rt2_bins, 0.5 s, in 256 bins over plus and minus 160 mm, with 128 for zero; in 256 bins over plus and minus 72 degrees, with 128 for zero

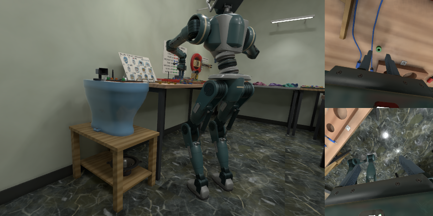R 347 -297 1023, -1 0 -100, 0 -100 0, 110. L 546 6 862, 0 0 -100, 48 -88 0, 37. Base. Camera -893 878 846, 89 -42 -18, -42 -91 5

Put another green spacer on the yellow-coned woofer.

0 128 128 128 128 128 128 0 128 129 105 128 128 128 185 128 128 128
